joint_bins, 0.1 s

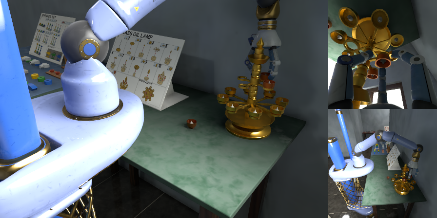R joints 27 52 6 61 -18 73 50, 565 -291 192, -16 -17 -97, 39 -92 9, 49, tips 0 -32 146, 28 16 146, -28 17 147. Torso joints 588. Base. Camera -351 -556 500, 71 55 -44, 61 -79 0

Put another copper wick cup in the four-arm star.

127 129 128 121 129 134 127 89 128 128 128 128 128 128 128 128 128 128 128 128 128
